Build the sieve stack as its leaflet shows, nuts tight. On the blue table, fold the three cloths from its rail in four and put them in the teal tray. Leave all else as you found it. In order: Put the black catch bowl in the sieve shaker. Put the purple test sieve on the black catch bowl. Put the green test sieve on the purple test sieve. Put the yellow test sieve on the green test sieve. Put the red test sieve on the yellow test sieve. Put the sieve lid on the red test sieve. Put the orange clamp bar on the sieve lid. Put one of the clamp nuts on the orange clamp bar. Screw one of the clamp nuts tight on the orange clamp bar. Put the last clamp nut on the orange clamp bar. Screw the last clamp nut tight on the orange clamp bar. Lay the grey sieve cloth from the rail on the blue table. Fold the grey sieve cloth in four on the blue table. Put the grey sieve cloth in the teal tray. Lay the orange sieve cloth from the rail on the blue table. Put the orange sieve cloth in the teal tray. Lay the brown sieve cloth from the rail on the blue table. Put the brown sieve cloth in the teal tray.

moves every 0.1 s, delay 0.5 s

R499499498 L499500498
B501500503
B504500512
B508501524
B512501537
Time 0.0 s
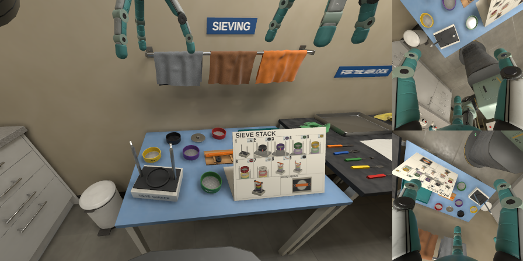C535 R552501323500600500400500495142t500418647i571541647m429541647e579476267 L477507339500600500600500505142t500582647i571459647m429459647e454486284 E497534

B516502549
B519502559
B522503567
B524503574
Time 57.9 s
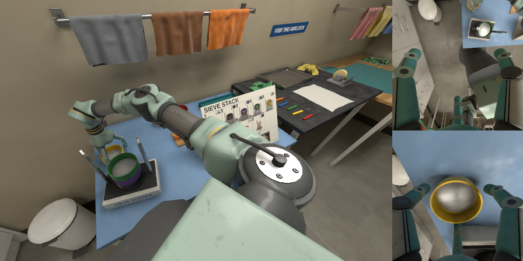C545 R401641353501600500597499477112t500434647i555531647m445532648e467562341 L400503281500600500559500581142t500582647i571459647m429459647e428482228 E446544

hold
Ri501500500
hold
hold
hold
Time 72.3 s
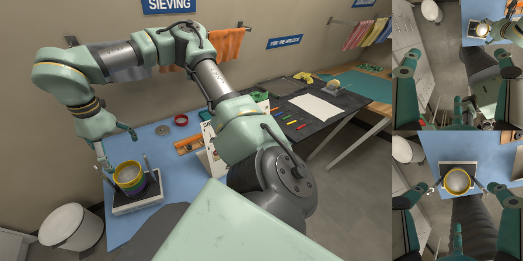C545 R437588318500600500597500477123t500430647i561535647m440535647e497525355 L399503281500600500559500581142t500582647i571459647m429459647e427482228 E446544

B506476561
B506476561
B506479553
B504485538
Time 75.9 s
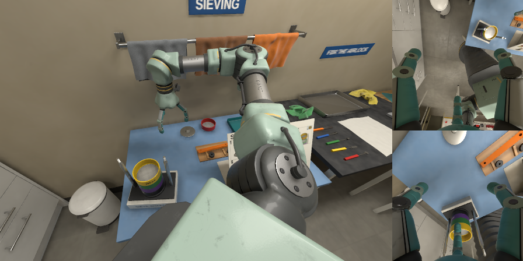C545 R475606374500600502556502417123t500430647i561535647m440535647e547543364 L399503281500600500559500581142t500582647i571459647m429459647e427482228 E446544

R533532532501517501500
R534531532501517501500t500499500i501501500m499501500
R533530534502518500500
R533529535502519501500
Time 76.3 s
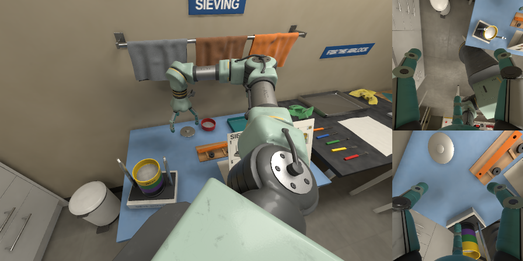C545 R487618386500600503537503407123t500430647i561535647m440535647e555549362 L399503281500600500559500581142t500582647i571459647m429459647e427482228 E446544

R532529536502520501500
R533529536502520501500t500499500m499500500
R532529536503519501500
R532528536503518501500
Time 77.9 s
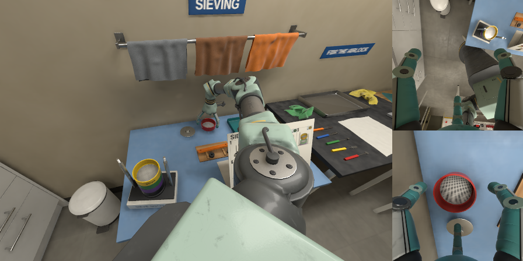C545 R522651428500600507477507403127t500428647i561536647m438535647e547564363 L399503281500600500559500581142t500582647i571459647m429459647e427482227 E446544

R499497497
hold
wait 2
R501502499t500501500
R502507501t500502500i499499500m502499500
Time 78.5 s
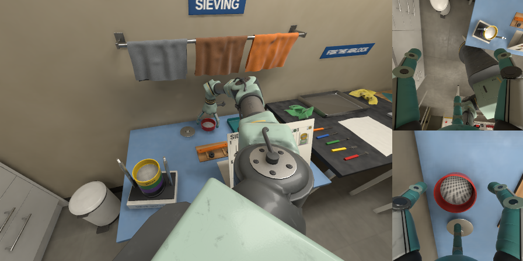C545 R522651428500600507477507403127t500428647i561536647m438535647e547564363 L399503281500600500559500581142t500582647i571459647m429459647e426482227 E446544

R501513502t500505501i495497501m505498501
R501517502t500503500i498499500m502499500
R500518501i498499500m502499500
R500517500t500506500i492496501m508495501
R501512499t500499500i500500499m500500499
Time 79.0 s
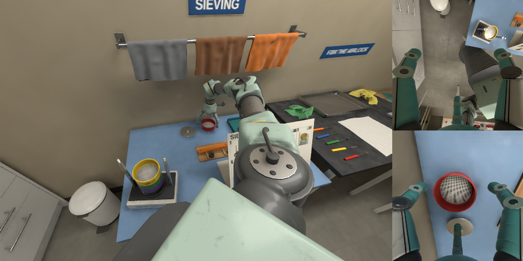C545 R522652428500600507477507403126t500429647i561535647m438535647e546565363 L399503281500600500559500581142t500582647i571459647m429459647e426482227 E446544

R500508498t500505500i493496500m507496500
R501503497t500498499i503502499m497502499
R500501497
hold
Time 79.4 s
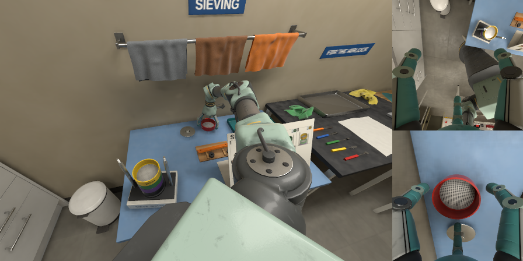C545 R522658429500600507477507403119t500433647i558534647m442534647e541570363 L399503281500600500559500581142t500582647i571459647m429459647e427482227 E446544

hold
hold
Ri501500500
Rm499500500
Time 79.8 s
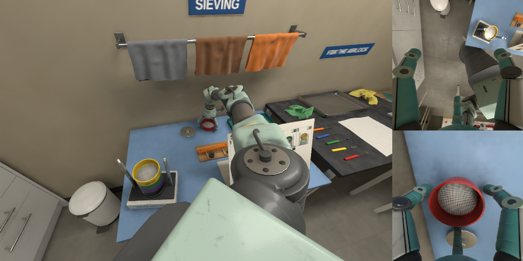C545 R522662430500600507477507403112t500435647i555532647m445532647e539573363 L399503281500600500559500581142t500582647i571459647m429459647e427482227 E446544

R500497497
R500497496
hold
R501497497
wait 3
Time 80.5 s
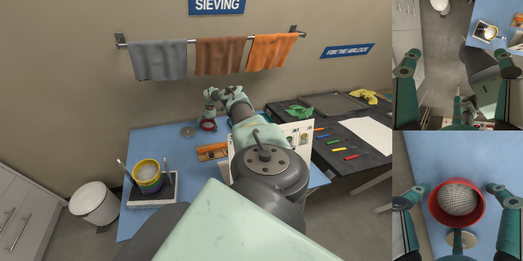C545 R522662430500600507477507403118t500433646i558533647m442533647e539573363 L399503281500600500559500581142t500582647i571459647m429459647e427482227 E446544

Rt500509500i493496500m507496500
Rt500513500i490494500m510495500
Ri490494500m510495500
Rt500503501i490494500m510494500
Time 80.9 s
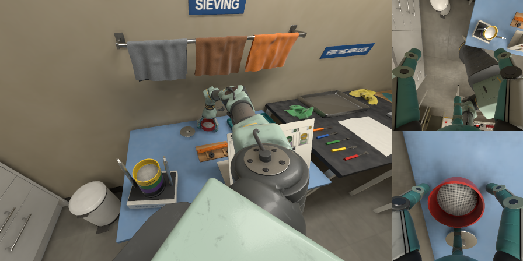C545 R522662430500600507477507403118t500433646i558533647m442533647e539573363 L399503281500600500559500581142t500582647i571459647m429459647e427482227 E446544

Rt500496501i497498500m503498500
Rt500503501i490495500m510494500
R500497497t500512500i484492499m517491499
Ri482491498m518490498
hold
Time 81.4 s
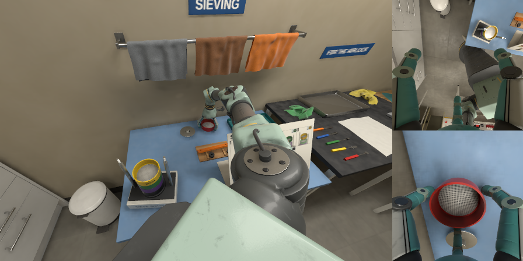C545 R522662430500600507477507403097t500444646i549528647m451529647e539573363 L399503281500600500559500581142t500582647i571459647m429459647e427482227 E446544

Rt500510499i483491498
hold
hold
R500487496
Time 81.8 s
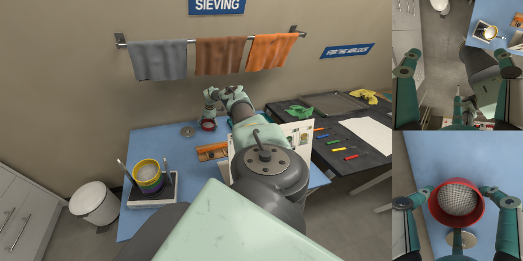C545 R522662430500600507477507403094t500443647i547526647m453527647e540573363 L399503281500600500559500581142t500582647i571459647m429459647e427482227 E446544

R500476494
R495463486500496500500
R489458477500492500500
R481460467500487500500e531468497
R475465462500484500500
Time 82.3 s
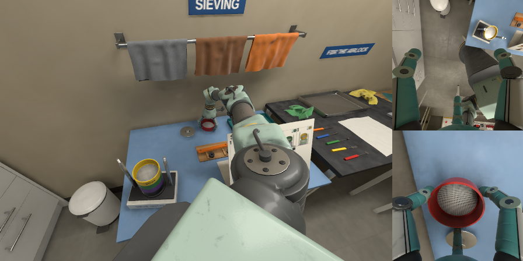C545 R522661429500600507477507403094t500443647i547526647m453527647e540572363 L399503281500600500559500581142t500582647i571459647m429459647e427482227 E446544

R471469458500482500500
R470471458500481500500
R470471458499481500500
R470471459499481500500
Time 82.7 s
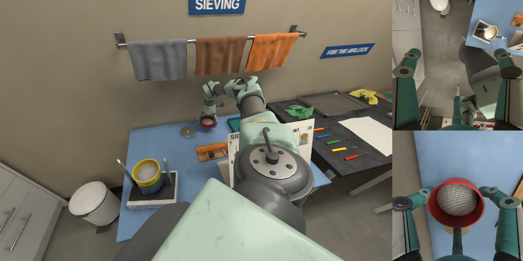C545 R518649424500600507485507401094t500443647i547526647m453527647e551561363 L399503281500600500559500581142t500582647i571459647m429459647e426482227 E446544

R470470459499481500500
R470469459500481500500
R469468461500481500500
R468468462499481500500
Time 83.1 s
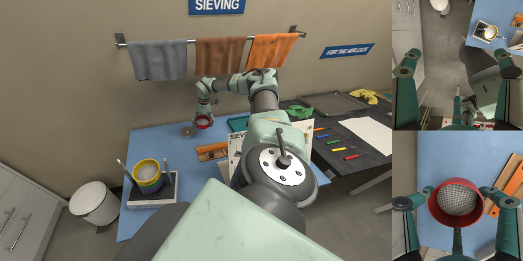C545 R508639410498600508507508401093t500443647i547526647m453527647e559555361 L399503281500600500559500581142t500582647i571459647m429459647e426482227 E446544

R467467464499481500500e485487504
R466466465499480500500e482485505
R466466466500481500500e480484505
R467466466500481500500e478484505
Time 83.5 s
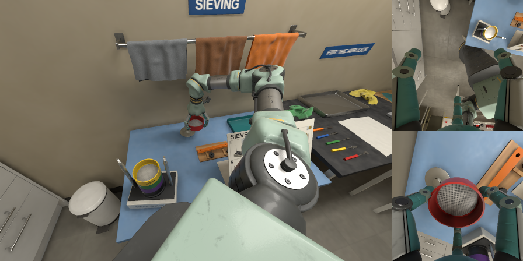C545 R498629396497600507529508405093t500443647i547526647m453526647e561553360 L399503281500600500559500581142t500582647i571459647m429459647e426482227 E446544

R467466466500481500500
R467465466500481500500
R467465466499481500500
R466466466499481500500
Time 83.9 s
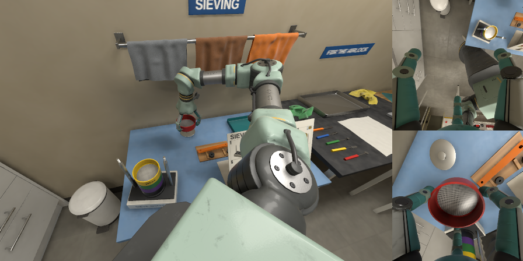C545 R486618385495600505551507414093t500443647i547526647m453526647e556548362 L399503281500600500559500581142t500582647i571459647m429459647e427482228 E446544

R466466466500481500500
R467466465500481500500
R469469462500482500500
R473472458500483500500
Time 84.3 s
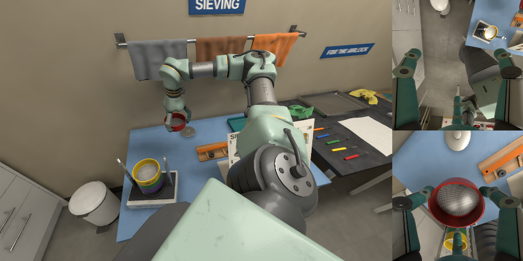C545 R474606373494600504569507428093t500443647i547526647m453526647e548542363 L399503281500600500559500581142t500582647i571459647m429459647e427482228 E446544

R479480452500489500500
R486487447
R492494444e476492498
R495498442e475492497
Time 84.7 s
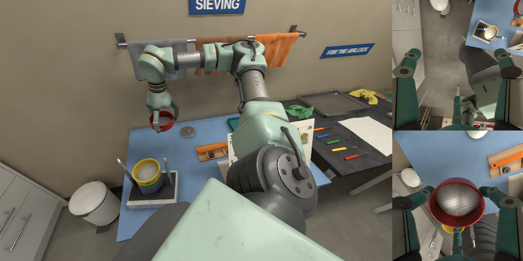C545 R463595362494600503583507445093t500443647i547526647m453526647e537535364 L399503281500600500559500581142t500582647i571459647m429459647e427482228 E446544

R496499442
R496502443
R497514450
R498528460
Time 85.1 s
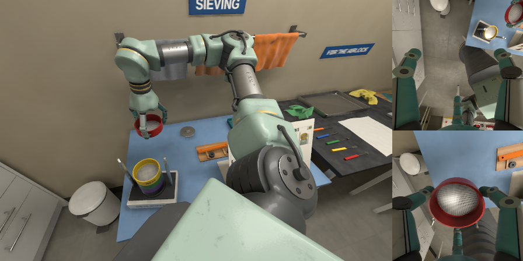C545 R457590345493600502588507454094t500443647i547526647m453526647e528531363 L399503281500600500559500581142t500582647i571459647m429459647e427482228 E446544

R499538476
R500540488
R501534496
R501525498
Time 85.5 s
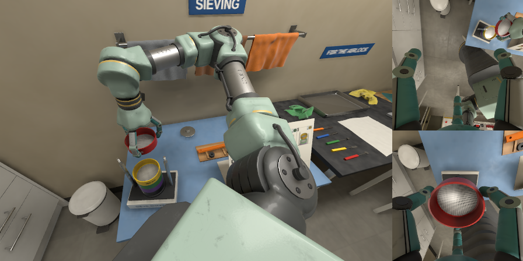C545 R455592326493600503588507454094t500443647i547526647m453526647e518529362 L399503281500600500559500581142t500582647i571459647m429459647e427482228 E446544

R500513499
R500505498
hold
hold
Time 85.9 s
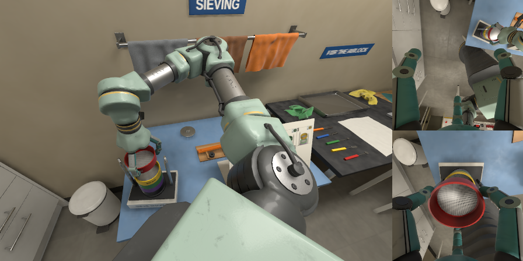C545 R455605320494600502588507454094t500443647i547526647m453527647e512536363 L399503281500600500559500581142t500582647i571459647m429459647e428482228 E446544

hold
hold
hold
R500499500
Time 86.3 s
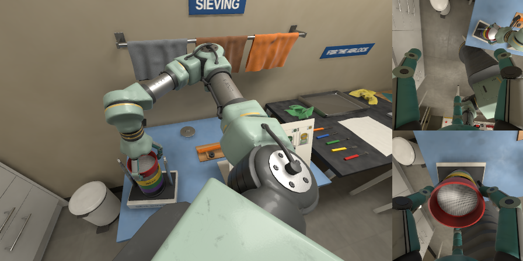C545 R455609320493600502588507453094t500443647i547526647m453526647e511539363 L399503281500600500559500581142t500582647i571459647m429459647e427482228 E446544

R500499500
hold
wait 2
R501503499
R501507499
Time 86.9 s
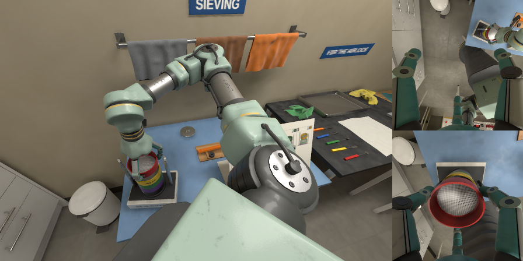C545 R455609320493600502588507453094t500443647i547526647m453526647e512539363 L399503281500600500559500581142t500582647i571459647m429459647e427482228 E446544

R501510499
R500509499
R500506499
hold
hold
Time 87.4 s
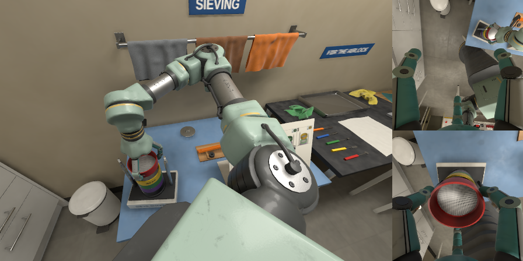C545 R455610320493600502588507453094t500443647i547526647m453526647e512540363 L399503281500600500559500581142t500582647i571459647m429459647e427482228 E446544

hold
hold
R500500498
R500502498
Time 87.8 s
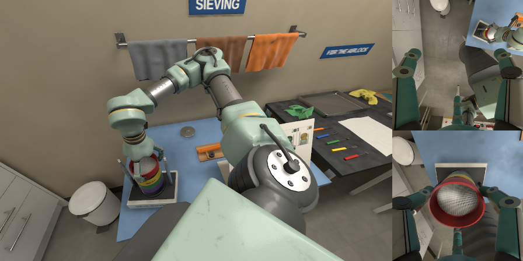C545 R455613320493600502588507454094t500443647i547526647m453526647e511542363 L399503281500600500559500581142t500582647i571459647m429459647e427482228 E446544

R501504498
R501504499
R501505499
R500504499
R500505498
R500504498
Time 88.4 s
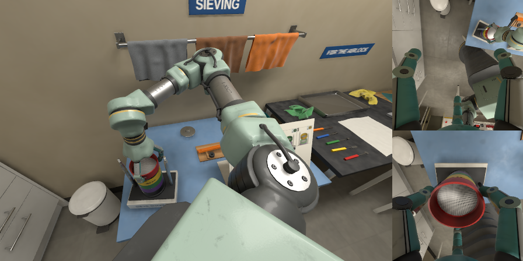C545 R455614320493600502588507454094t500443647i547526647m453526647e511542363 L399503281500600500559500581142t500582647i571459647m429459647e427482228 E446544

hold
R500498499
hold
hold
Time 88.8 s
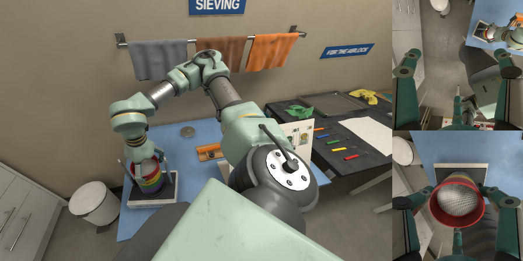C545 R455616321493600502588507453093t500443647i547526647m453526647e511544363 L399503281500600500559500581142t500582647i571459647m429459647e427482228 E446544

hold
R501499498
hold
hold
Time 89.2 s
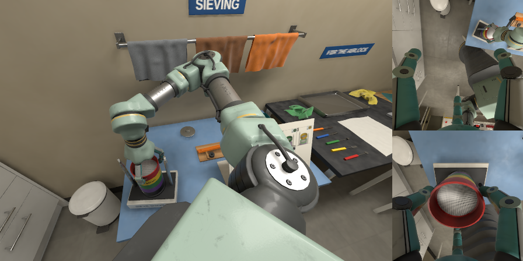C545 R455617321494600502588507453093t500443647i547525647m453526647e511544364 L399503281500600500559500581142t500582647i571459647m429459647e427482229 E446544

hold
R500500499
R500501499
hold
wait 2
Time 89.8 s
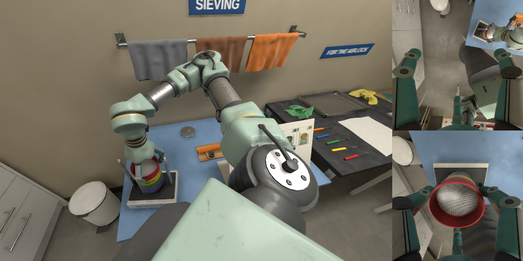C545 R455617321493600502588507454093t500442647i547525647m453526647e511544364 L399503281500600500559500581142t500582647i571459647m429459647e427482228 E446544

hold
R500499499
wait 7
Rt500508500i488494499m512494499
Rt500502500i497498500m503498500
Rt500499500i501500500m499500500
Rt500498500i502501500m498501500
Rt500497500i503502500m498501500
Rt500496500i504503500m496502500
R501498498t500493500i508505500m492505500
Rt500495500i507505500
Rm496503500
hold
hold
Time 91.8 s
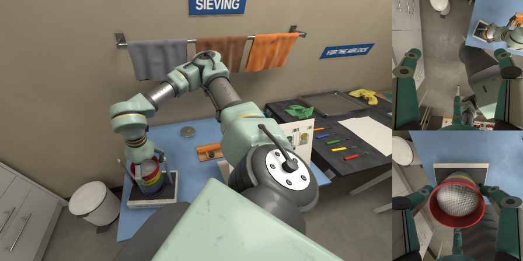C545 R455617321493600502588507453100t500440647i549527647m450528647e511544364 L399503281500600500559500581142t500582647i571459647m429459647e427482228 E446544

hold
hold
hold
R501489498
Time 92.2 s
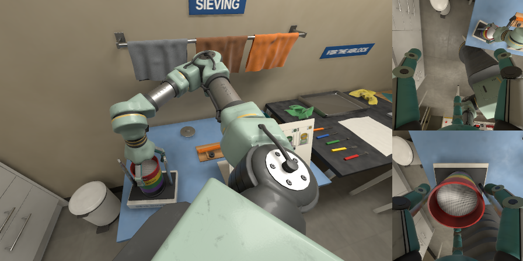C545 R455617321493600502588507453115t500434647i557532647m443532647e511544364 L399503281500600500559500581142t500582647i571459647m429459647e427482228 E446544

R501477498500502499500
R501461499500503499500
R502451500499505498500t500501500i499500500
R503447506499505498500
R504451514499505498500t500504500i497498500m503498500
R506465528499505498500t500504501i496497501m505497501
R507481540499506498500t500503500i498499500m503499500
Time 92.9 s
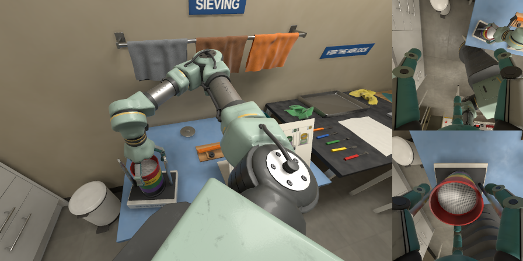C545 R455612320494600502588506453115t500434647i557533647m443532647e512540363 L399503281500600500559500581142t500582647i571459647m429459647e427482228 E446544

R508493550500506498500t500503500i496498500m504498500
R508499554500505498500
R508502556500505498500t500502500i497498500m504498500
R509505554500505498500t500506500i496498500m504498500
